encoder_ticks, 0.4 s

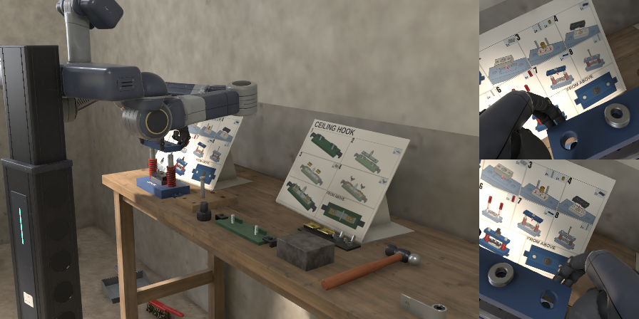R joints 12 97 -83 119 60 -98 125, 390 36 173, 7 30 -95, 96 -26 -1, 50, tips 15 14 124, 24 79 125, 7 79 125, -10 43 56, -22 41 51. L joints 71 73 -68 117 82 -77 32, 433 192 173, -9 -29 -95, -96 26 1, 50, tips 15 -14 125, 24 -79 126, 6 -79 126, -11 -43 56, -22 -42 51. Torso joints 523. Base. Camera -814 -1274 526, 75 63 -22, 64 -77 0
2185,3156,1101,3400,2730,930,3470,50,15,14,124,24,79,125,7,79,125,-10,43,56,-22,41,51,2858,2882,1277,3383,2976,1175,2411,50,15,-14,125,24,-79,126,6,-79,126,-11,-43,56,-22,-42,51,523,0,0,2048

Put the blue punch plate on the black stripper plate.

2189,3152,1099,3406,2725,931,3471,35,18,46,116,23,63,122,6,62,120,-10,42,57,-21,41,51,2858,2879,1274,3385,2972,1176,2411,35,17,-46,116,23,-61,123,6,-62,121,-11,-43,55,-22,-42,51,523,0,0,2048
